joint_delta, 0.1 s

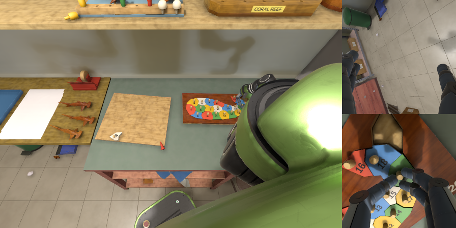R joints 67 31 67 35 -89 100, 359 -738 41, -6 -5 -100, -97 -24 7, 3, tips 0 -11 146, 12 12 147, -12 7 146. L joints 85 -12 113 0 -108 -64, 189 525 3, 59 14 -80, -72 -36 -60, 126, tips 0 75 145, 12 -74 147, -12 -74 147. Torso joints 625. Base. Head -32 56. Camera 92 -39 819, 47 -30 -83, -53 -85 0

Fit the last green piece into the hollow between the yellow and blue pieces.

R518510474543495487497t500502499i500496499m500500500 B500500500
